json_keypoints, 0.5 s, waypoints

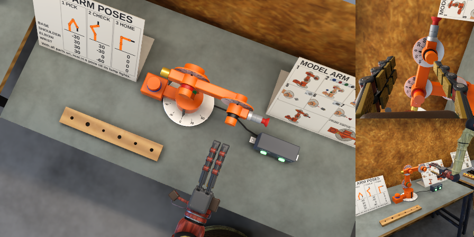R 523 321 360, 100 0 -1, -1 -22 -98, 70. Base. Camera 399 403 1417, 16 6 -99, 37 -93 0
{"arm": {"points": [403.1, 321.2, 361.3, 523.4, 330.9, 404.3, 522.8, 311.1, 316.7]}, "base": [0.0, 0.0, 0.000]}

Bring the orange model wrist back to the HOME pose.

{"done": true}
